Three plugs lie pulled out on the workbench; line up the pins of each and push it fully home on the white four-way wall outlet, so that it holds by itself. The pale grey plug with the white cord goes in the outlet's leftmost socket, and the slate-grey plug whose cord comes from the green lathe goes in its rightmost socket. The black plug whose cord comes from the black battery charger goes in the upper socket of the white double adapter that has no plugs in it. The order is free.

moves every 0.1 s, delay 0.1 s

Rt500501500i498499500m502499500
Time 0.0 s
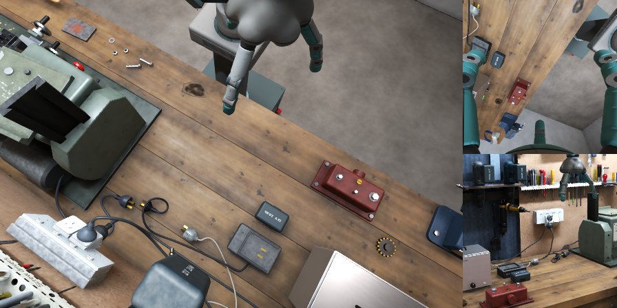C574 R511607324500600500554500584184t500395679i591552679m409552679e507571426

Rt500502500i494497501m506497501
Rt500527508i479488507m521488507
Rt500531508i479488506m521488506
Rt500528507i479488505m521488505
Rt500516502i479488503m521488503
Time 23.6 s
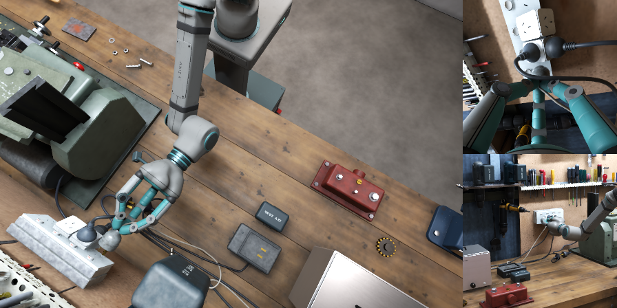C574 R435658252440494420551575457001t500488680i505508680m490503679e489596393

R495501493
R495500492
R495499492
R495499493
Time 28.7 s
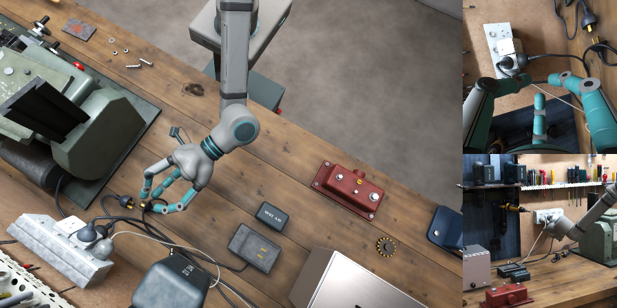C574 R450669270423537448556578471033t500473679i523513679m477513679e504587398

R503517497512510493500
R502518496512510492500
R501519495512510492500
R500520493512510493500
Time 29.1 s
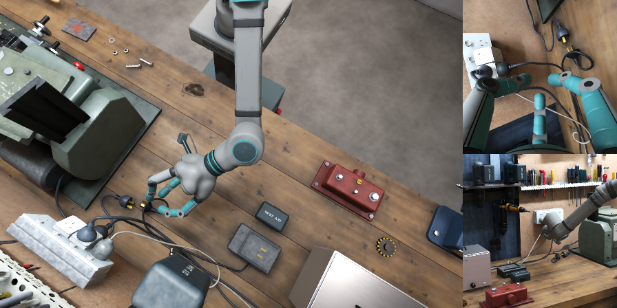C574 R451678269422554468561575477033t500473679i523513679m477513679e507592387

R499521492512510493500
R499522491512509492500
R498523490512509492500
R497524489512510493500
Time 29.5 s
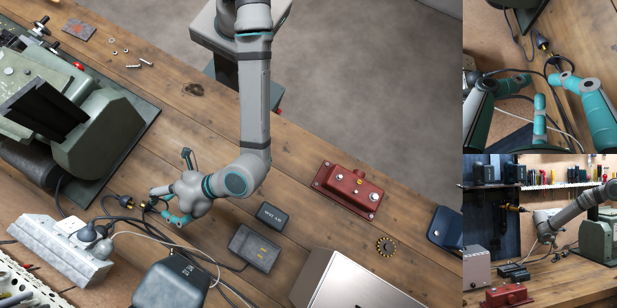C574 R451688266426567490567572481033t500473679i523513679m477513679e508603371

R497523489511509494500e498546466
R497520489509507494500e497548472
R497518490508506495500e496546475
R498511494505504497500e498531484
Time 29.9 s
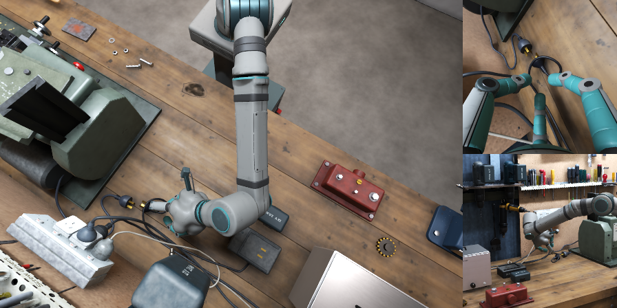C574 R450698262433574511572568484033t500473679i523513679m477513679e506624357

hold
hold
hold
R492502501501501506500
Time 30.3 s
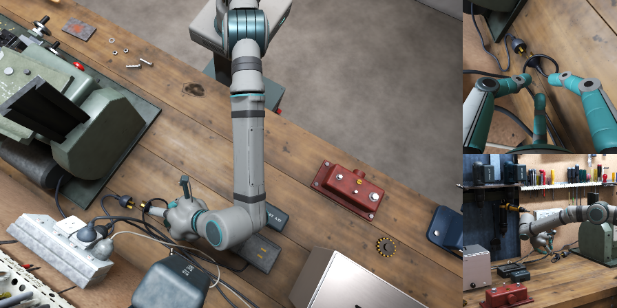C574 R450700261435574515573567484033t500473679i523513679m477513679e506627356

R484505502502502511500
R481507504503502513500
R482506503503502514500
R485515503503501514500
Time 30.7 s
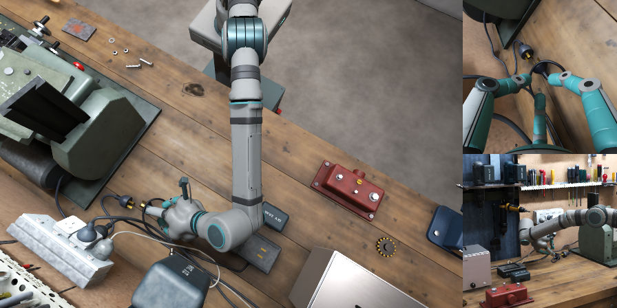C574 R443702262425563519561578485033t500473679i523513679m477513679e505634353

R489522502503500513500
R494521502503500510500
R497517501502499506500
R498511500500499503500
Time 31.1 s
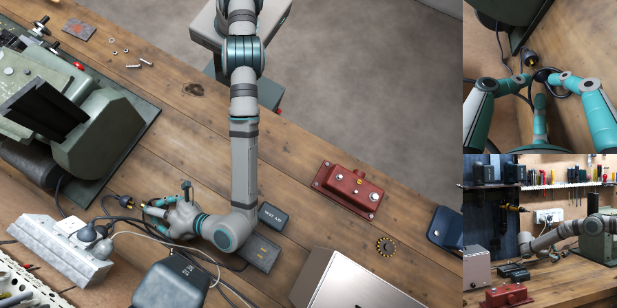C574 R438710263415548522547587488033t500473679i523513679m477513679e506644351

R498509501
R499504500
hold
hold
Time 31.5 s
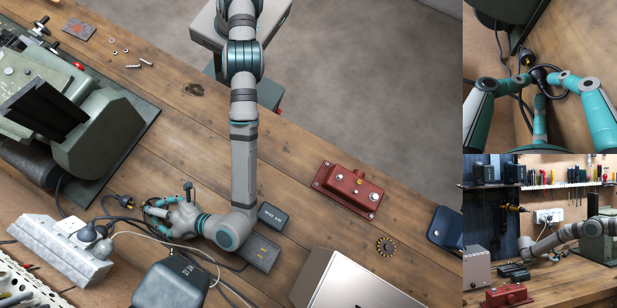C574 R438712263415547522546588488032t500473679i523511678m477513679e506645351

Ri491498500m508495500
hold
Ri492498500
hold
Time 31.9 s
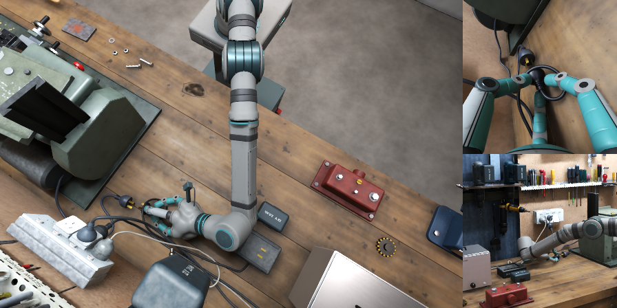C574 R438713263415547522546588488022t500473679i517508679m484509679e505645351

hold
hold
Rm501499499
Rm502499498
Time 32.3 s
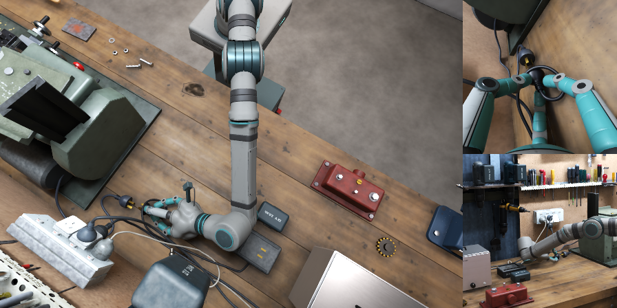C574 R438713263415547522546588488021t500474679i516508679m485509679e505645351

hold
R500500500
Rm501501500
Rm500501501
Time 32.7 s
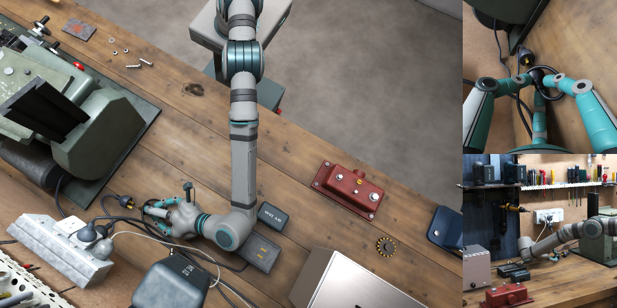C574 R438713263415547522546588488020t500474679i516507679m486508678e505645351

Rt500511501i492497500m504499502
Rt500511502m508495500
Rt500512501m506496500
Rt500509499m508494498
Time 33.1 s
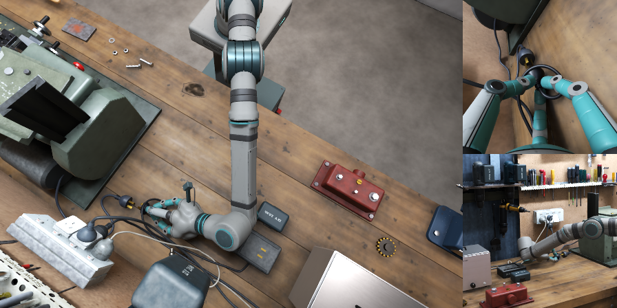C574 R438713263415547522546588488009t500483681i511506680m489507681e505645351

Rt500514496i493498497m510493496
Rt500519492i491497495m512491493
Rt500523489i488496493m513489490
Rt500525485i485493491m511488491
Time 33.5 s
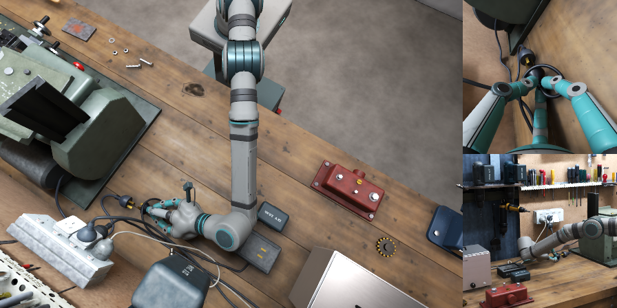C574 R438712263414547522545588488007t500487681i511508681m490509682e506645351

Rt500527483i483491489m510486491
Rt500526482i483488488m510484490
hold
hold
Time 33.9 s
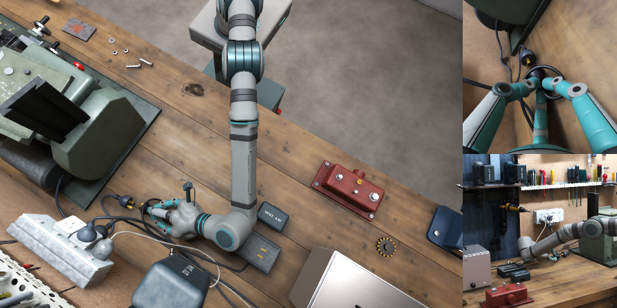C574 R437712263414547522545589488006t500490679i510509680m488510681e505645351

hold
R502497500
R503491499500500498500
R505488500500497493500
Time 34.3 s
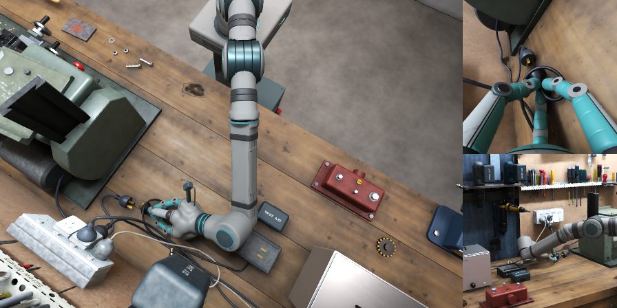C574 R438711263415547522546588489006t500490679i509510680m487509681e506644351

R507489503500493488500
R508489506501492486500
R507490507501492486500
R507488506500492486500
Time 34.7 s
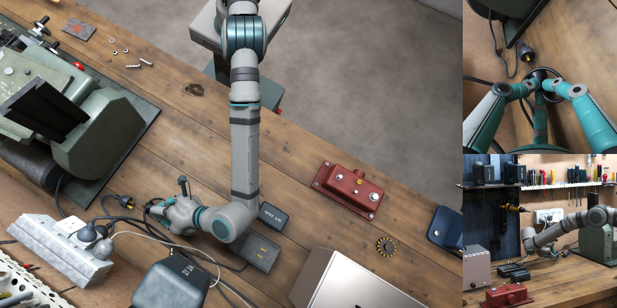C574 R442707265423563513563578496006t500491679i508510680m487509681e505626358

R506487505500492485500
R505486505501492485500
R504485505501492485500
R504484505500492485500
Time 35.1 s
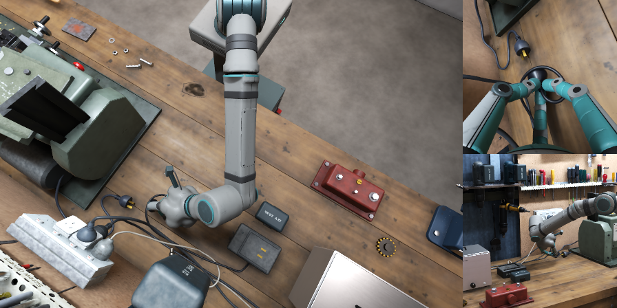C574 R445702267438579504579562506006t500491679i508510680m487509681e503612366

R502483505500492485500
R502483505501492486500
R501481504501492486500
R500481505501492485500
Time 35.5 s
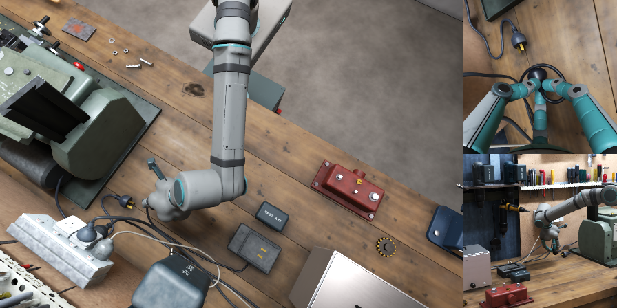C574 R446694269457590498589543517006t500491679i508510680m487509681e499604372

R500479504501492485500
R499479504501492486500
R499479504500493487500
R499487503500496492500
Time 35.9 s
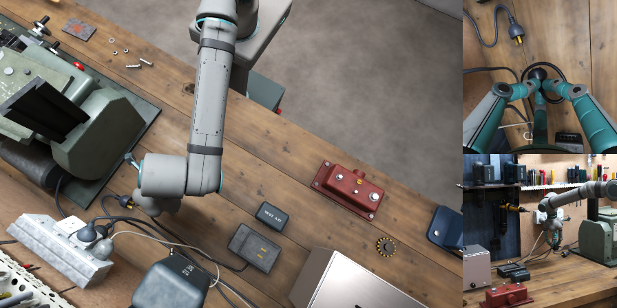C574 R447686270477597494593523528006t500491679i508510680m487509681e495599376

hold
R501500500501500499500
R500499500
hold
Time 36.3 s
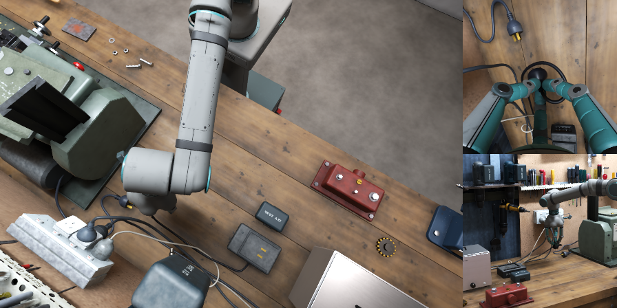C574 R447684271480598494593521529006t500491679i508510680m487509681e494599376

hold
R495489503494503498500
R489479505488506496500
R486474506486507496500
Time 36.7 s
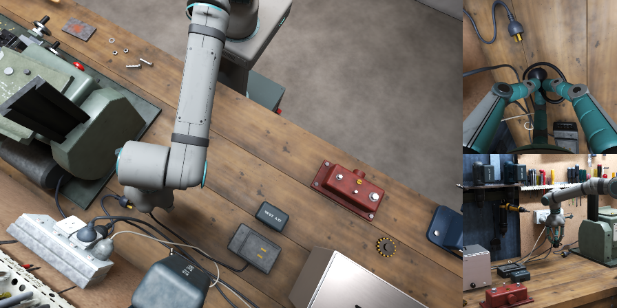C574 R444680271483597486595520523006t500491679i508510680m487509681e493595381

R487478507486507495500
R487476506486507495500
R488477506486507495500
R488478507486507496500
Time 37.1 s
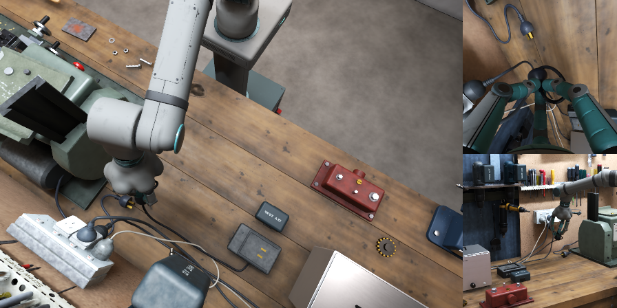C574 R439670273487593467598516509006t500491679i508510680m487509681e492587393

R488477506486507496500
R489478506487507495500
R488479506487507495500
R488478505486506497500
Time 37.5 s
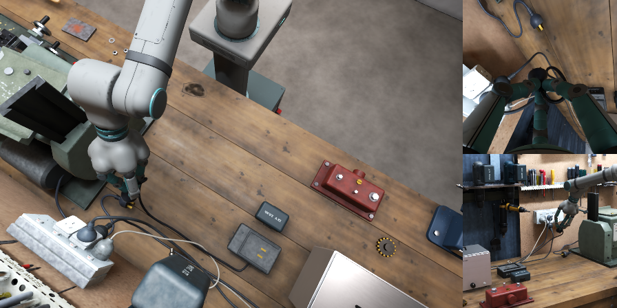C574 R434660275489585449599510495006t500491679i508510680m487509681e493582404

R486476504486505499500
R484474502486503503500
R482476500486501507500
R482482495486500509500
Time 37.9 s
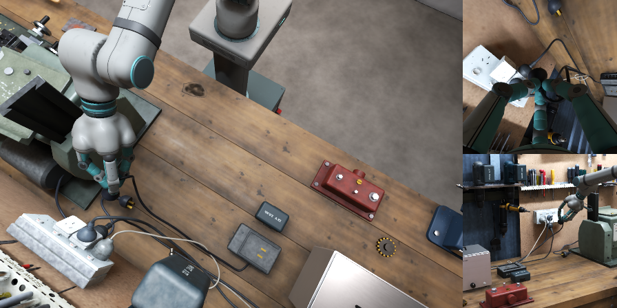C574 R426649276483571432599512488006t500491679i508510680m487509681e494579413

R481488491486500509500
R482496488486500509500
R484501486487500508500
R490502491492501505500
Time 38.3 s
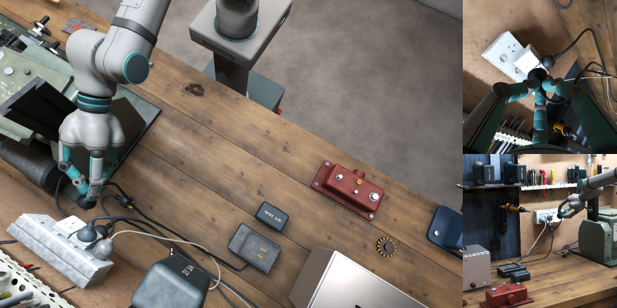C574 R418646270475553419596522485006t500491679i508510680m487509681e493580413

hold
R500499500
hold
R499500499
R496501495500499499500
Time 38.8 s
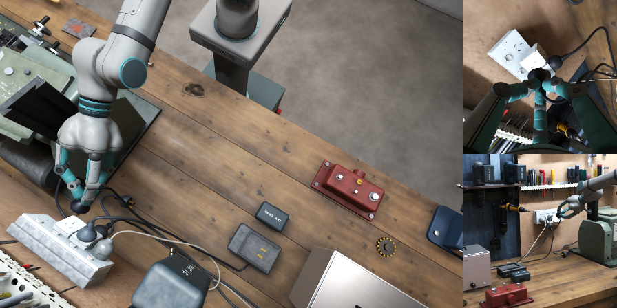C574 R417646269473551418596523483006t500491679i508510680m487509681e493581412

R492502491500498498500
R490503489500497498500
R490503490500498497500
R494501494500499498500
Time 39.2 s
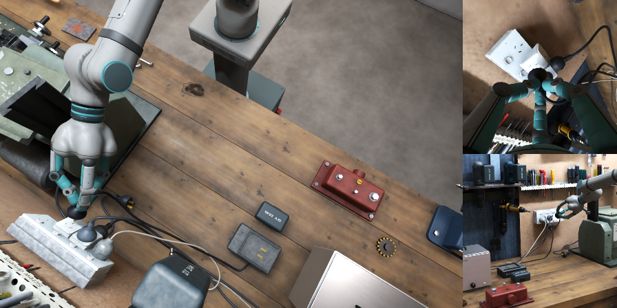C574 R414647265477552417597521486006t500491679i508510680m487509681e489584407

hold
hold
hold
R498500499501500501500
R496501498503500501500
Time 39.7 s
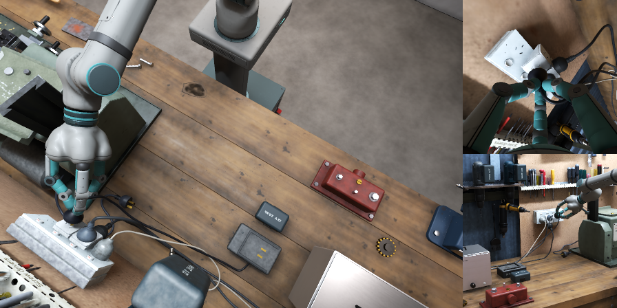C574 R413647264478552417597520487006t500491679i508510680m487509681e488584406

R496502496
R496503494
R496505493
R496504494
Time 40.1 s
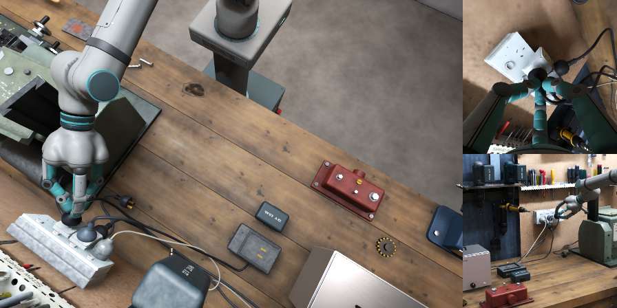C574 R411648262478554419597521487006t500491679i508510680m487509681e487585403

R497503496
R498501497
R498502497
R497502496t500499500i500492499
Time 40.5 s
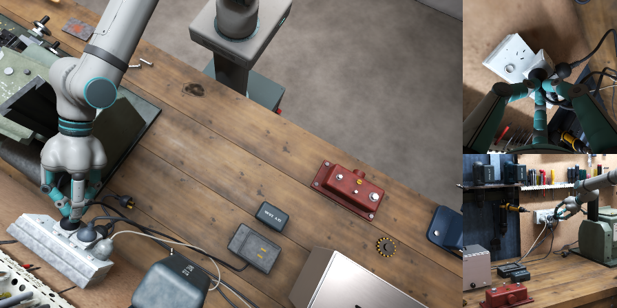C574 R410650260478554419597521487006t500491678i508511679m487509681e486586401

R497503494t500498501i501487498
R497503494i500482497
R495504493500501501500i497480494m510487492
R494505493t500505499i491480491m507490495
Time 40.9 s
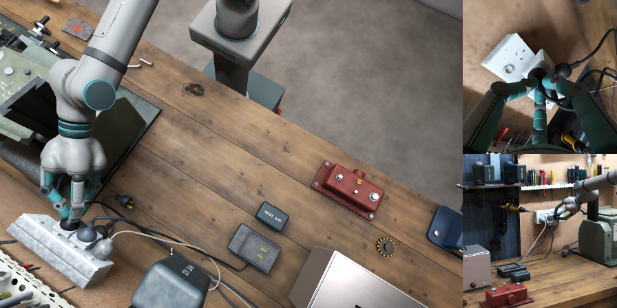C574 R410650260478554419597521487007t500488680i515504682m489505679e485587400

Rt500505499i483488488m507495495
hold
hold
hold
R499504496
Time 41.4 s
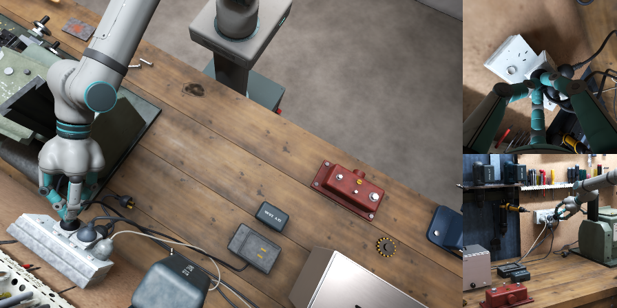C574 R409650260477554419597521487005t500491679i516501681m488502678e485587400

R500502498t500499500i489505496
R501500500t500498500i482508494
R501498502i480506492
Rt500500499i477505489m507497496
R502497501i476503488m507497496
Ri475502487m506497496
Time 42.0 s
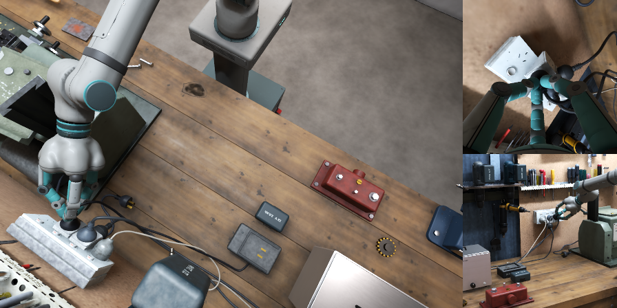C574 R408650260477554419597521487005t500489679i512504680m487501679e485587401

hold
Rt500490500i509505500m491505500
Rt500488499i509505500
Rt500487500m492506500
Rt500492501i508505500m491506500
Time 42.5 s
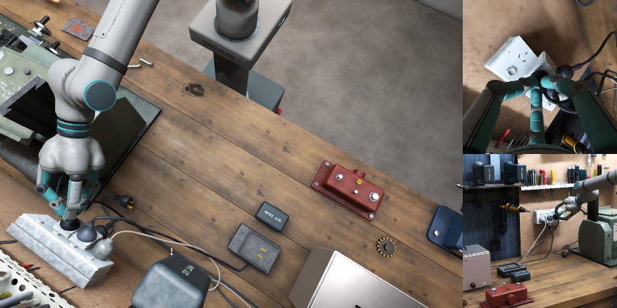C574 R409649260477554419597521487020t500480678i518507679m480504678e486586401

Rt500496501i508506499m494504500
R501501500t500498500i508506499m498505501
Ri510507500m501504501
Ri512508501m502504501
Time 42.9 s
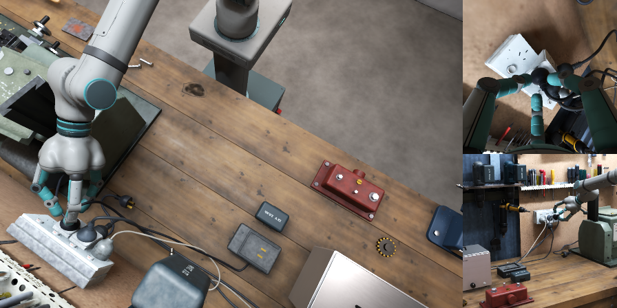C574 R409649260477554419597521487035t500474679i526513678m475510678e486586401

Ri513509501
Ri513509501m501502500
Ri513509500m501501500
Ri514508500
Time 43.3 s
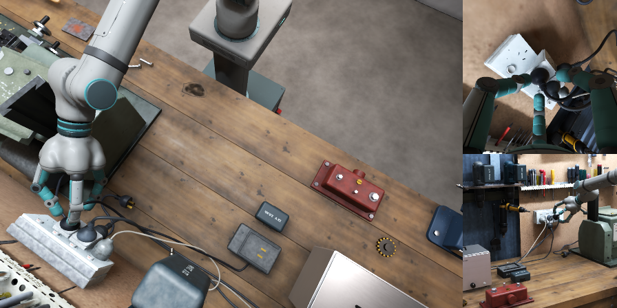C574 R409649260477554419597521487047t500474679i541523679m476513679e486586401

Ri514508499
R501498503
R509488516
R516479528501500499500i502501500
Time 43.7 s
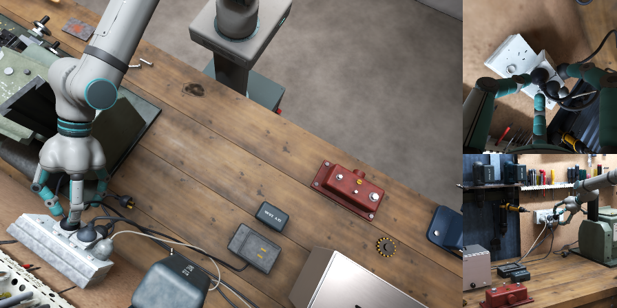C574 R410649262477554419597521487058t500473679i555532679m477513679e487585404

R518482524502505496500
R517495515504510493500
R515502509504512491500
R513504507504513490500
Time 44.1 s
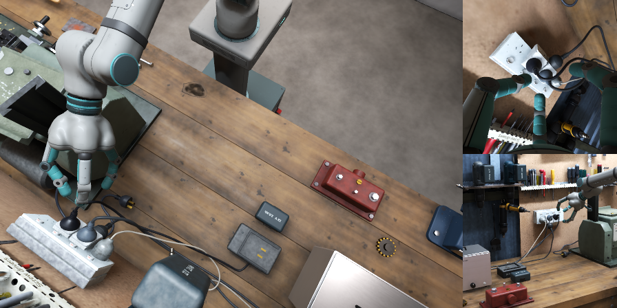C574 R417643271475558422597516480059t500473679i556532679m477513679e493580412

R510509507504514490500
R507511507504514490500
R505513506504514490500
R502515506504514490500
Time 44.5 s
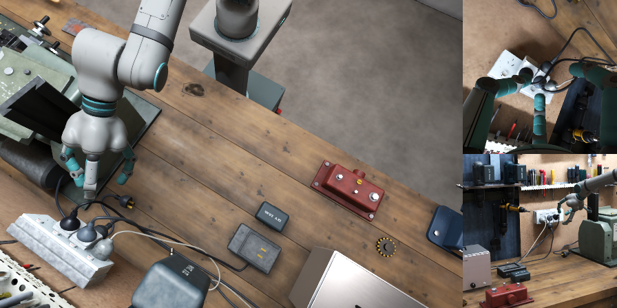C574 R421648275469567433591502459059t500473679i556532679m477513679e495579413

R501519506503514490500
R499521505503513490500
R497522505504513490500
R496522505504514490500
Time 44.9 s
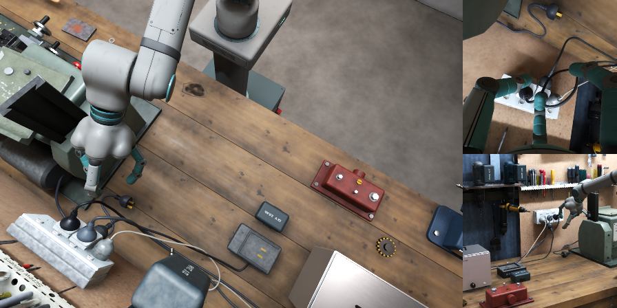C574 R421657277467576444580491440059t500473679i556532679m477513679e494581409

R495524504504513490500
R494525503504513490500
R492526502504513490500
R491526501504513491500
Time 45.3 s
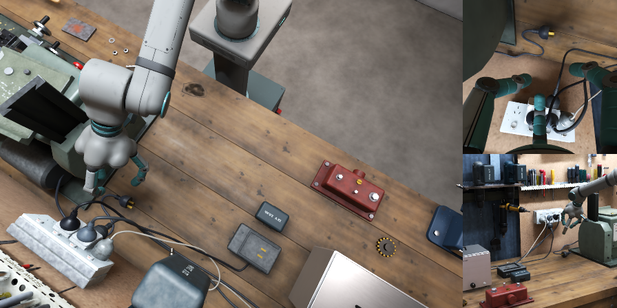C574 R419668280469584456563484424059t500473679i556532679m477513679e491584401

R491526501504513491500
R491525500504514490500
R490525499504514490500
R490526498504513490500
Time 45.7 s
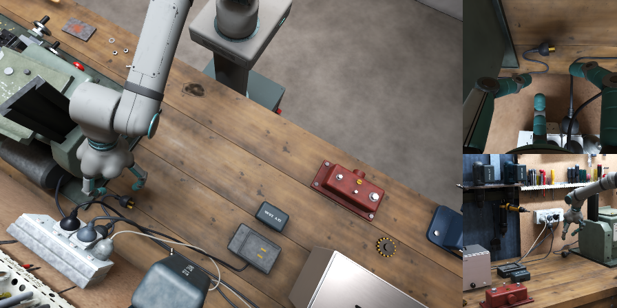C574 R415680280474591467543481412059t500473679i556532679m477513679e486590391

R490525497504513490500
R489524496504513490500
R490523495503513490500
R491519494503512491500
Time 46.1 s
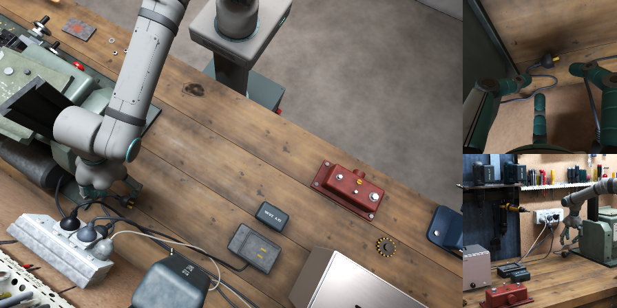C574 R410691279483596477521481404059t500473679i556532679m477513679e479600381

R494511496502507495500
hold
hold
R500500500500500500500
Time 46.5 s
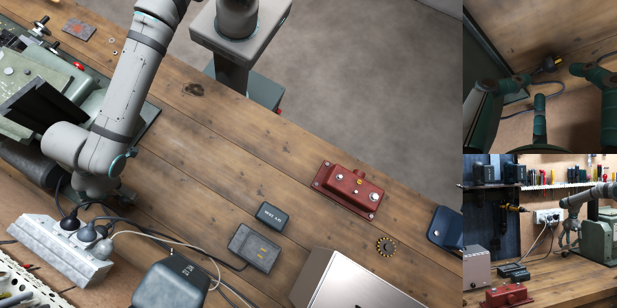C574 R409696278488597481511482402059t500473679i556532679m477513679e476603378

hold
R500502500
R498513497
R495527494
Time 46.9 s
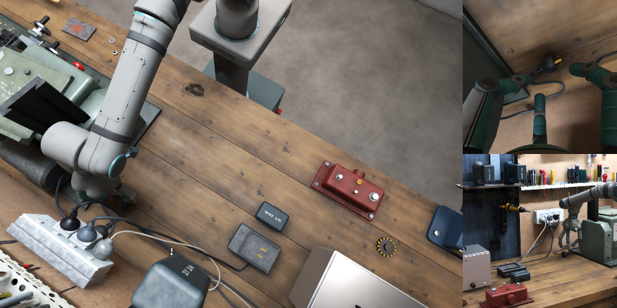C574 R409697278488597481511482402059t500473679i556532679m477513679e476605377

R494534494
R495532494
R497523495
R499514498
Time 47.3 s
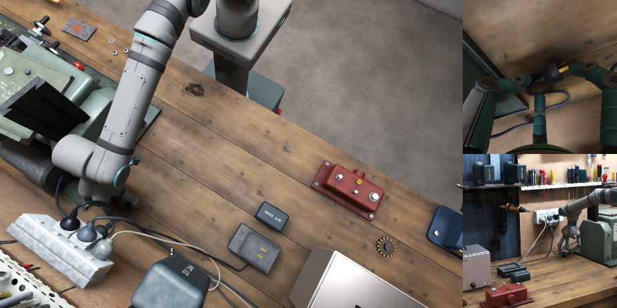C574 R406709275488598482511483402059t500473679i556532679m477513679e474611373

R499507499
R500506499
hold
hold
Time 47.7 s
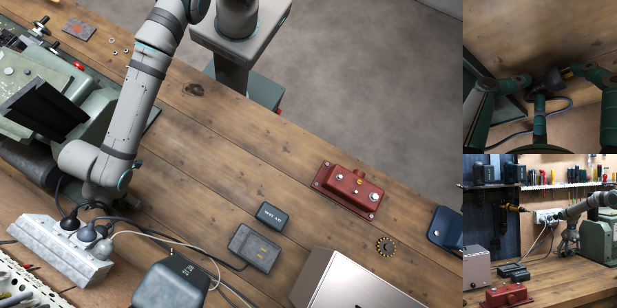C574 R406714274488597481511482402059t500474678i556532679m477513679e473613371

Rt500499501
hold
Rm509495500
Rt500511501
Rm509495500
Rt500510501m509495500
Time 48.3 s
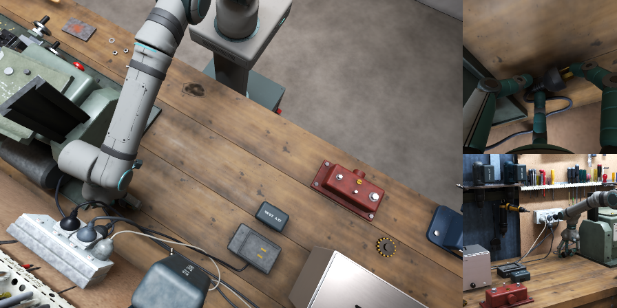C574 R406714274488597481511483402050t500479680i556532679m483509679e473613371

Rt500505501m507496500
Rt500504500m506497499
Rt500503500m509495497
Rm511492494
